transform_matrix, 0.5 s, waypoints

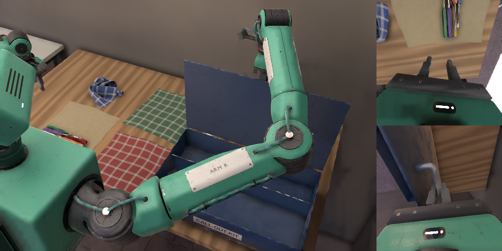R 650 -398 362, -2 0 -100, 100 0 -2, 12. L 503 436 164, 0 0 -100, -96 27 0, 40. Base. Camera -251 -568 1041, 65 30 -69, 43 -90 1
right matrix: -0.003 1.000 -0.021 0.650 1.000 0.003 -0.005 -0.398 -0.005 -0.021 -1.000 0.362; gripper: 0.012
left matrix: -0.269 -0.963 -0.002 0.503 -0.963 0.269 -0.001 0.436 0.002 0.001 -1.000 0.164; gripper: 0.040
base: 0.000 0.000 0.000

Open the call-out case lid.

right matrix: -0.012 1.000 -0.026 0.664 1.000 0.012 0.002 -0.399 0.003 -0.026 -1.000 0.360; gripper: 0.002
left matrix: -0.269 -0.963 -0.002 0.503 -0.963 0.269 -0.002 0.436 0.003 0.001 -1.000 0.164
